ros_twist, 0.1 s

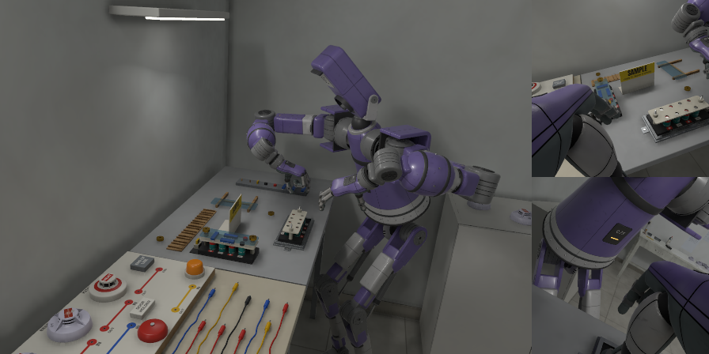R 272 -102 943, -27 7 -96, -73 63 25, 32, tips 15 12 124, 15 75 125, 6 43 75, -10 40 66. L 361 297 1062, -27 -33 -91, -76 64 0, 96, tips 15 12 123, 21 -106 124, 4 -106 125, -13 -107 122. Base. Camera 1111 1274 1582, -42 -84 -35, -90 43 5

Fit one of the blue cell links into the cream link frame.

right_twist: {linear: {x: -0.163, y: -0.241, z: -0.031}, angular: {x: 0.22, y: -0.09, z: -0.11}}
right_gripper: {position: 0.019}
right_thumb: {thumb_x: 0.000, thumb_y: 0.026, thumb_z: 0.000}
right_index: {index_x: 0.000, index_y: -0.014, index_z: 0.000}
right_middle: {middle_x: 0.000, middle_y: 0.000, middle_z: 0.000}
right_ring: {ring_x: 0.000, ring_y: 0.000, ring_z: 0.000}
left_twist: {linear: {x: 0.000, y: 0.000, z: 0.000}, angular: {x: 0.00, y: 0.00, z: 0.00}}
left_gripper: {position: 0.096}
left_thumb: {thumb_x: 0.000, thumb_y: 0.000, thumb_z: 0.000}
left_index: {index_x: 0.000, index_y: 0.000, index_z: 0.000}
left_middle: {middle_x: 0.000, middle_y: 0.000, middle_z: 0.000}
left_ring: {ring_x: 0.000, ring_y: 0.000, ring_z: 0.000}
cmd_vel: {linear: {x: 0.000, y: 0.000}, angular: {z: 0.00}}
